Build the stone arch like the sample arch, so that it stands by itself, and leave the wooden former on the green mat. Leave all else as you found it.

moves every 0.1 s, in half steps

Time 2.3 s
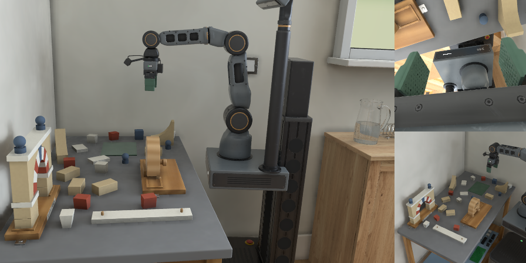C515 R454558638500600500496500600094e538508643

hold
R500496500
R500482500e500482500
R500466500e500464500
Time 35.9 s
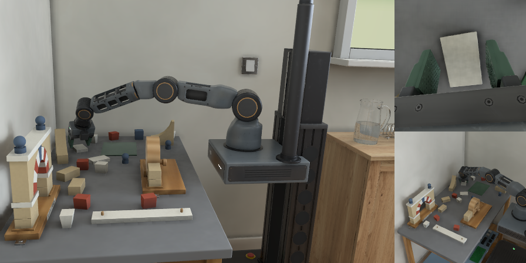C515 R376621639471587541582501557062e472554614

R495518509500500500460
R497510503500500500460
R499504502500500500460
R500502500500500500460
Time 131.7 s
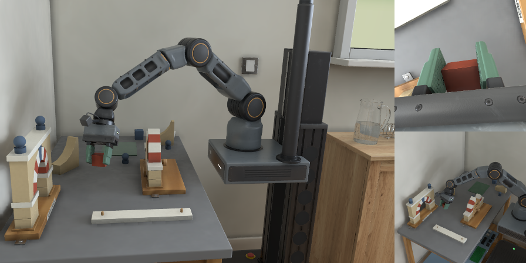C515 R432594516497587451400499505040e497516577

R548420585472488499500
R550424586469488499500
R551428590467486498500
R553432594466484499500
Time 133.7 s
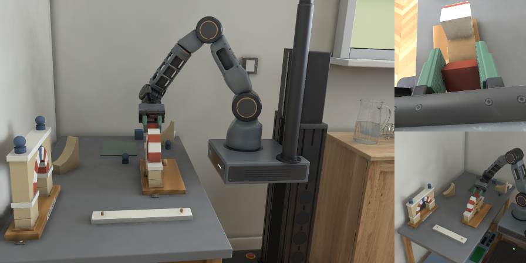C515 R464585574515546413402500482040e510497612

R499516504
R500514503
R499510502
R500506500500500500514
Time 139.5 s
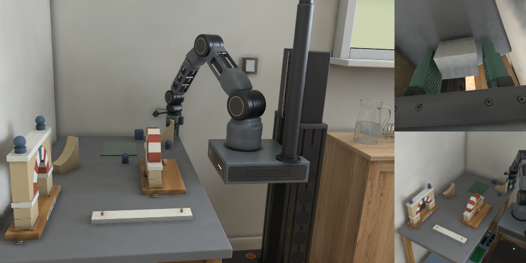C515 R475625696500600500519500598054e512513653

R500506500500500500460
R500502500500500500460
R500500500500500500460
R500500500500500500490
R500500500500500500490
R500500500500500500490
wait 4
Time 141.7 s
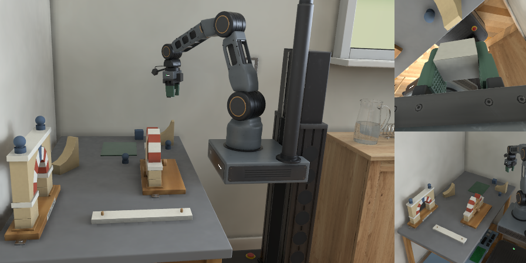C515 R474568676505600498538500593040e531490625

R494408410495528493500
R494414404494530492500
R493420398494532492500
R493426393494532492500
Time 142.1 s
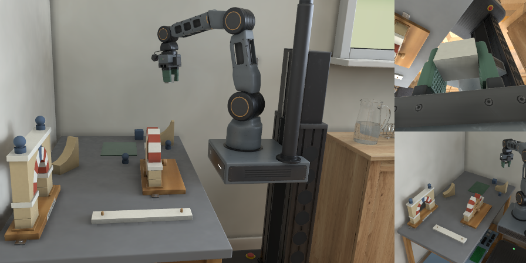C515 R473550657509599493556500583040e538487616

R491432389494534492500
R491438386491534492500
R490446380491534492500
R490452377491532492500
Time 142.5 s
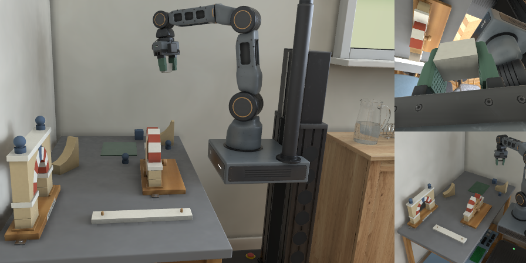C515 R471537633512598486574500567040e544486611

R489462373491532495500
R489474373491532495500
R488486370491532495500
R488500368490532496500
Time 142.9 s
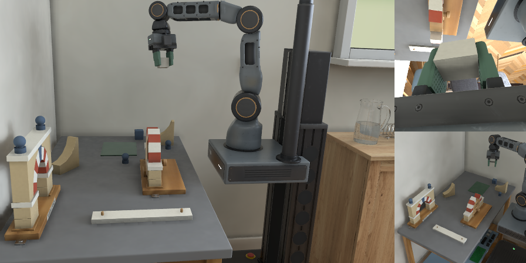C515 R469531607512597478587500549040e547486609

R488518370490530496500
R489536376490528496500
R487560388491526498500
R489582400491524498500
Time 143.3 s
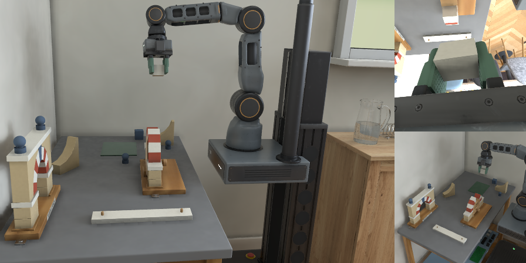C515 R467538582509595471595500530040e546486608

R492600421493522499500
R492614442494518500500
R493622462
R494624479
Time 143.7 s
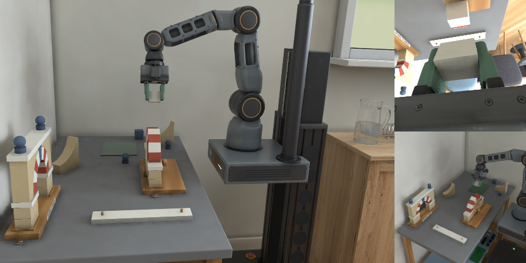C515 R466560569506594466598500519040e540487606

R495612493
R496596505500502500500
R498572509
R499552510
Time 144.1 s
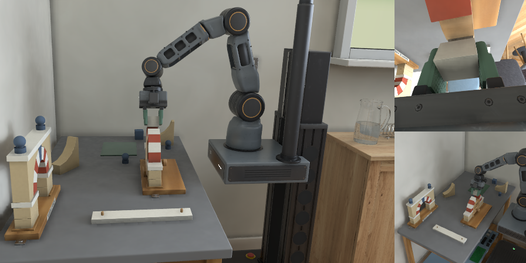C515 R465580568506594466598500518040e531489604

R499528507
hold
hold
hold
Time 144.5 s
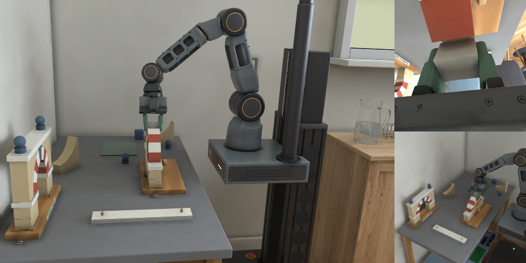C515 R465584569506594466598500518040e529489603

R499506502
R500514503
R499518504
R500516503
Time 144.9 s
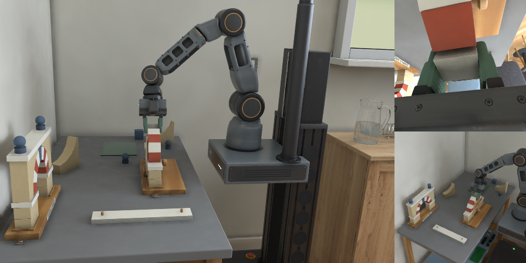C515 R464587570506594466598500518040e528490603

R500510503
R500504500502500501514
R500502500
hold
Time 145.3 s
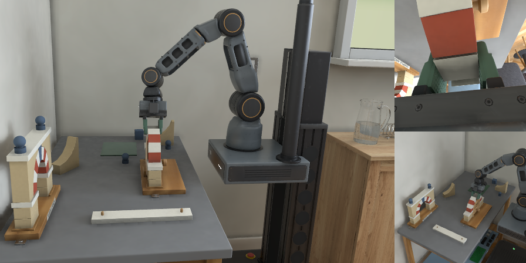C515 R464588570505594467598501518040e527490603

hold
hold
hold
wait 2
R499472504
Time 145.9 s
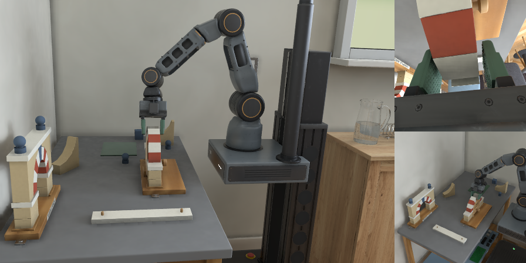C515 R464588570505594467598501518054e527490603

R498444514
R492436533502500501500
R487448555507500501500
R477468584510498501500
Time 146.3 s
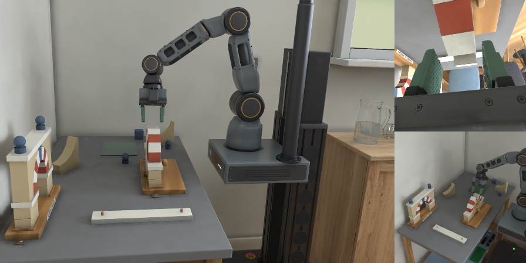C515 R464578575505594467598501518054e533488606

R471486610514498502500
R467502623516498503500
R466512627519498503500
R466520627520498504500
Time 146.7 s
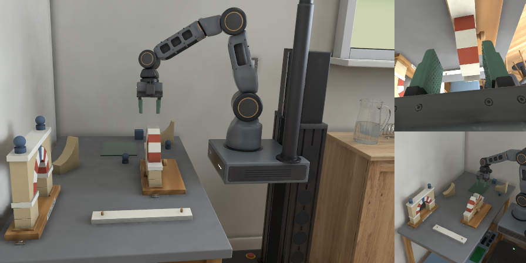C515 R458575597504597477598501519054e530489609

R466524627520498504500
R467528626522498506500
R467532626523498504500
R466534624523496504500
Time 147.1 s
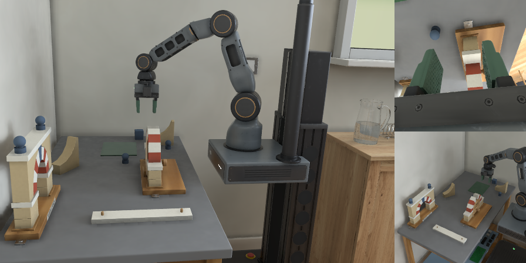C515 R450581627501600493598501521054e522491615

R466536624523496504500
R466538624522498506500
R467540623522498506500
R467542620522498506500
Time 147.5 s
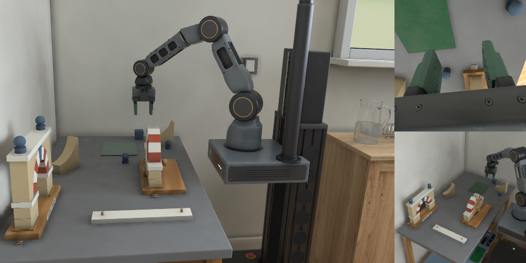C515 R443588652498600508597500523054e513497623

R468544618520498504500
R467550617517498505500
R469554611516498506500
R472556595514498505500
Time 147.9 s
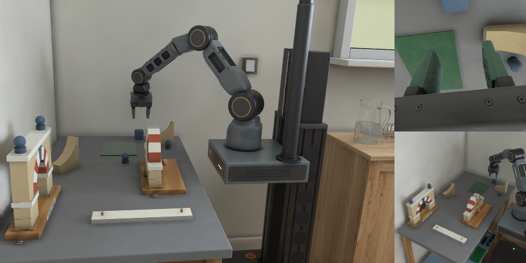C515 R437598677495598520597500524054e504506633

R478556574511498502500
R486558546507498501500
R493552523
R496532507
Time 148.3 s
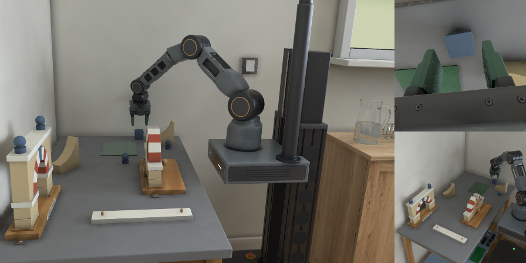C515 R434609688494597525597500525054e498514640

R497512500
hold
hold
R499518504
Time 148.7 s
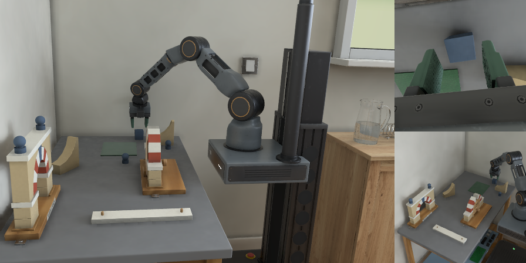C515 R434610688494597525597500525054e497515640

R496534507
R498538509
R499526504502500501460
R500514503502500501460
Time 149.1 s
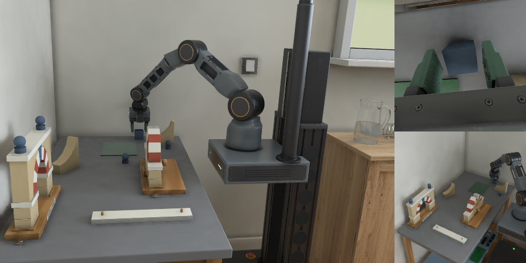C515 R433616689494597525597500525054e495519642

R500508500500500500460
R500504500500500500460
R500500500500500500460
hold
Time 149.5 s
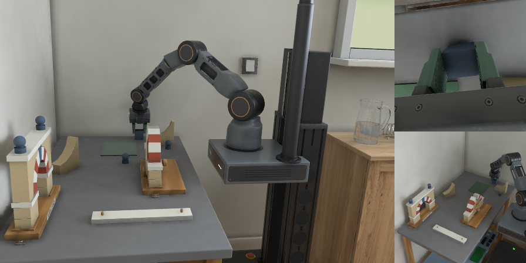C515 R433618689493597525597500525040e495520642

hold
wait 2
R500476500
R501452496
R507438474
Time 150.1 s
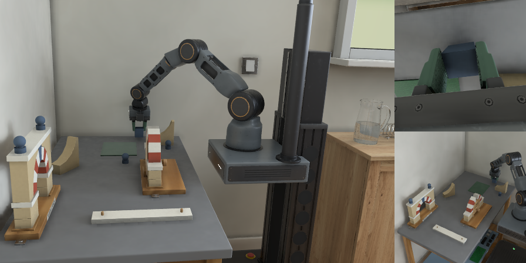C515 R433613689493597525597500525039e496517641

R515436447
R521434418
R526436400
R528440389
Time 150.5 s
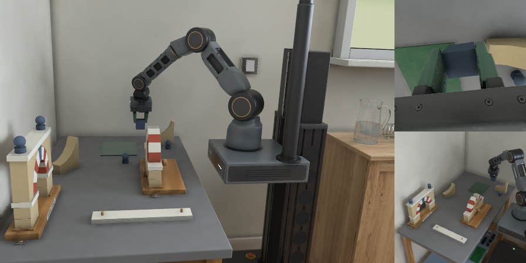C515 R437600674493596526597500525039e504505631

R531444386
R531446386
R529448385
R530450383498502499500
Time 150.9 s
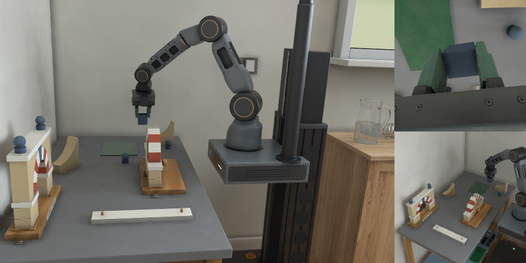C515 R444589650493596526597500525039e515495618

R532452382
R532454382498504499500
R529456382
R530456380500504500500
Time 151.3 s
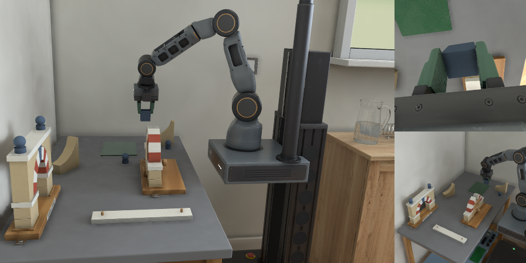C515 R450579626494596526597500523039e526490610

R530458380
R532460379498504499500
R532462379
R532464379497502500500
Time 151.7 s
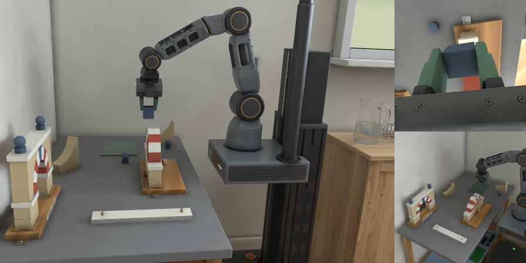C515 R457571601495596526598500520039e534488605

R532468379499502502500
R530474383500504500500
R525482392
R521498412498502499500
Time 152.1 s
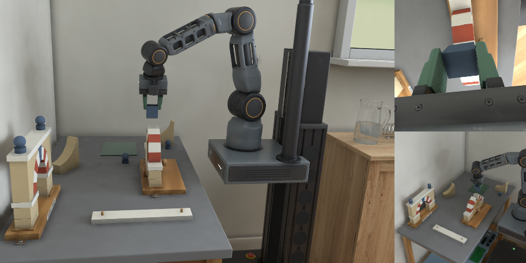C515 R463565577494596526598501519039e535488601

R516514437
R507528464
R502536486
R500526497
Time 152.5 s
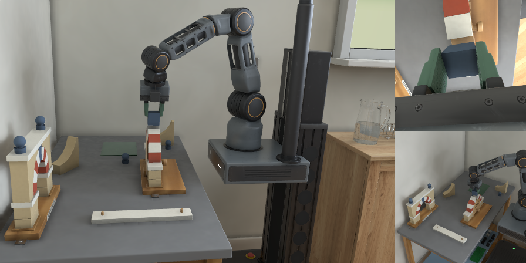C515 R465570568495597525598500518039e533489598

R499510502
hold
hold
R500510500
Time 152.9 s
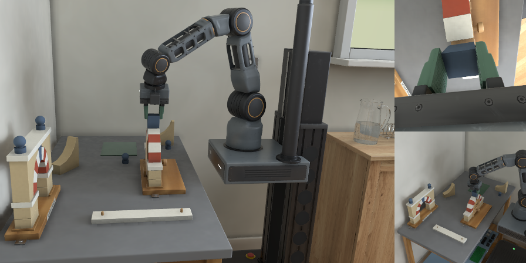C515 R465572569495597525598500518039e532489598

R501520498
R501528498
R500526500
R500524500
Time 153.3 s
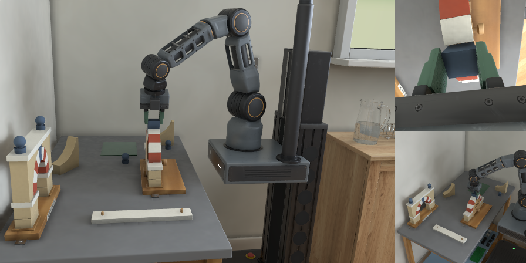C515 R465577568495597525598500518039e530490596

R498522499
R500514500
R500508500502500501515
hold
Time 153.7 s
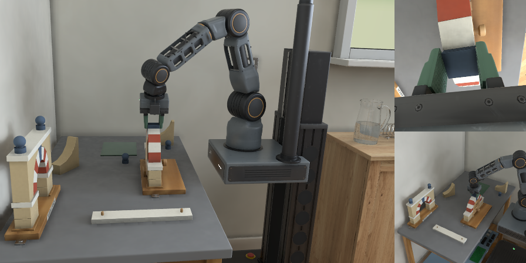C515 R465580569495596526598501518039e529490595

hold
hold
hold
hold
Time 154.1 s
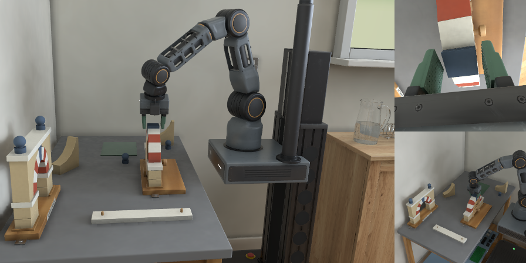C515 R465580568495596526598501518055e529490595

hold
hold
R503478497
R504456498497502500500
R510454522490510499500
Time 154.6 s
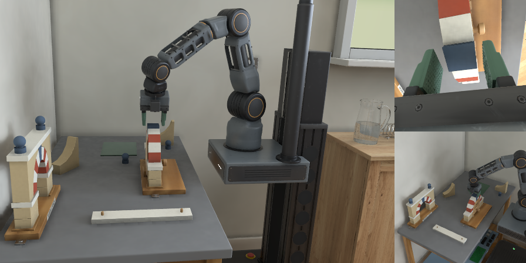C515 R465576568494597525598501518054e531489596

R516470551483518498500
R524484582474530496500
R531492599467538498500
R530500603465542501500
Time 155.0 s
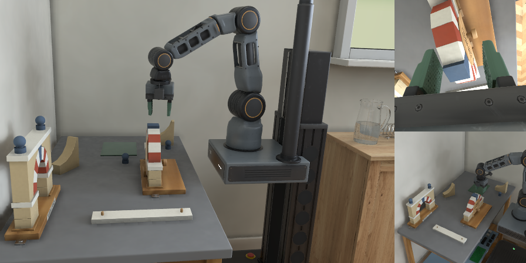C515 R470572583499600509600501498054e542487606

R528506599462542504500
R525508593462542507500
R520508589464544511500
R519510588464544514500
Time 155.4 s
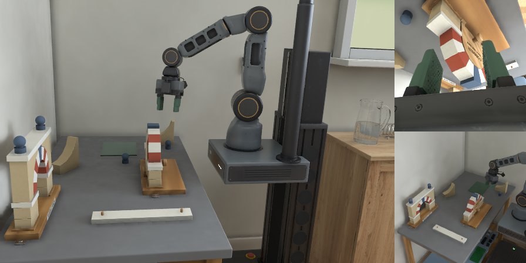C515 R475573603493598482594501467054e554486608

R517512587466544515500
R516512585469544518500
R514512584469542521500
R513512586470542525500
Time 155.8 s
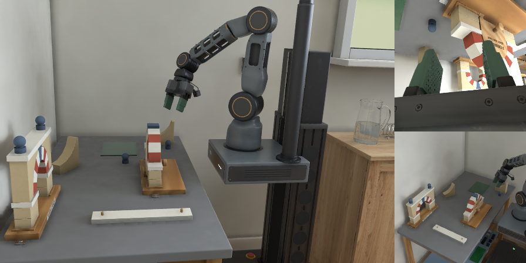C515 R479575620472589464579501439054e556487605

R512514590472544526500
R512514590475544526500
R512516593477542530500
R514518597480542533500
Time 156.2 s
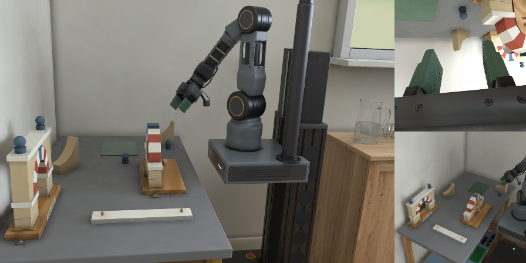C515 R481578639443572462556501417054e549486608

R512520601481544534500
R512524608484544534500
R512530611487542534500
R510534604491536532500
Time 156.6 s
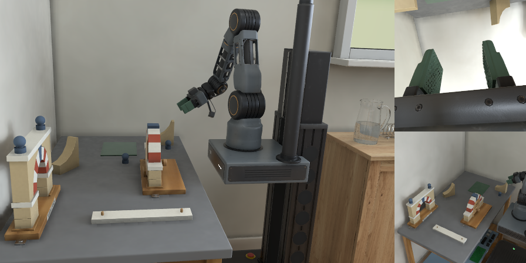C515 R484582661417551476528500404054e543489627

R504536586495530524500
R494540559498520517500
R488540529499512510500
R491526511
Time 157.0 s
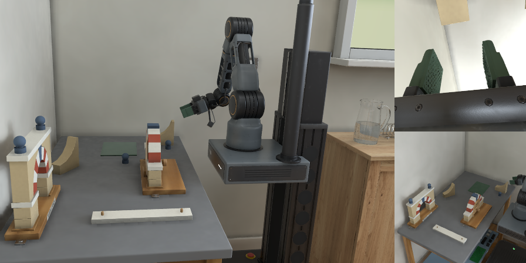C515 R485589674409539488513501401054e540495644

R496510502
hold
hold
R489520498
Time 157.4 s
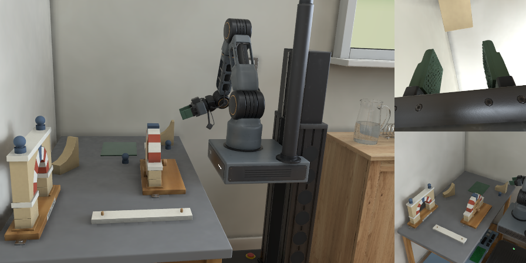C515 R484591675408538490512501401054e540496645

R479540497
R470560498
R467568495
R466568494
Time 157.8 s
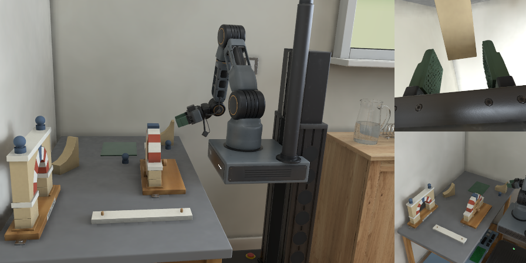C515 R478602674408538489512501401054e533503654

R467562495
R474552496
R480542496
R484532497
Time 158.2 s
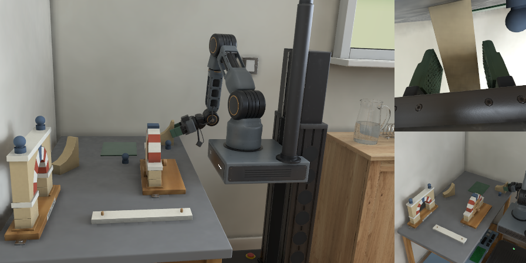C515 R472614674408538489512501401054e526512662

R489522498499502502460
R496514499499500502460
R499506502500500500460
hold
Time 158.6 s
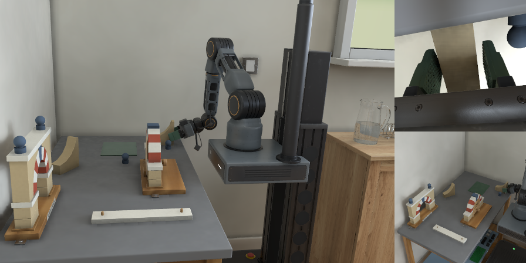C515 R471617673408538489512500401052e524516664

R500500500500500500460
R500500500500500500460
R500500500500500500490
R500500500500500500490
R500500500500500500490
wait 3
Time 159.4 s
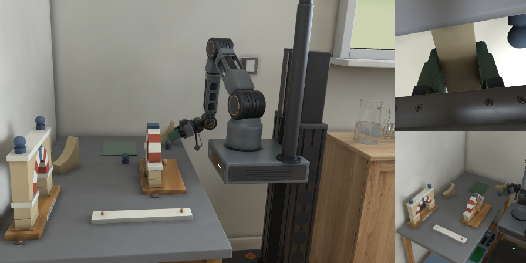C515 R471617673408538489512500401040e524515664

R500476497501496496500
R499448492501490490500
R497424470504476480500
R495416448508466470500
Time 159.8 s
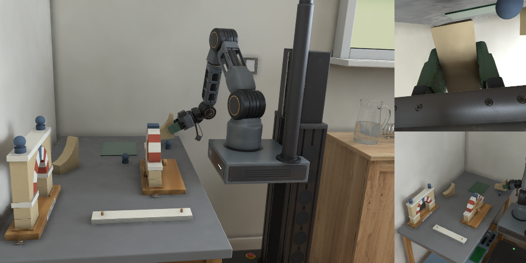C515 R470606669415549480523500403040e527506655

R493424432513460464500
R492434427516456463500
R492446427517454465500
R492454427520454465500
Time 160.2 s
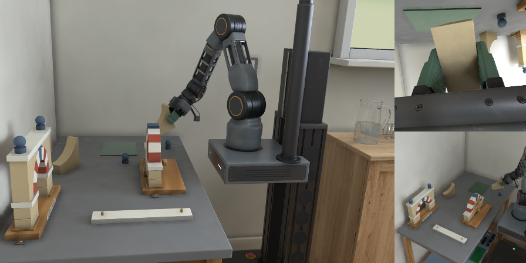C515 R469594654441573464552501415040e531493633

R492460427525456466500
R491462428528456468500
R492464430529454470500
R494466431531454474500
